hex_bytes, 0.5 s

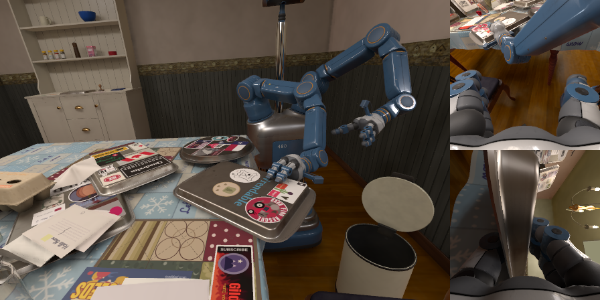R 128 315 524, -74 -5 -67, 4 -100 4, 0, tips 0 -9 114, 15 10 120, -15 11 119. L 439 268 735, -89 38 -24, -21 12 97, 115, tips 0 72 116, 15 -71 117, -15 -71 117. Camera 1092, -2 38 93, 100 6 0

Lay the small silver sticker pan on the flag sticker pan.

95D8547D1797998819FFF800800800800800800800800800800800800800800800000800800800800800800800800800
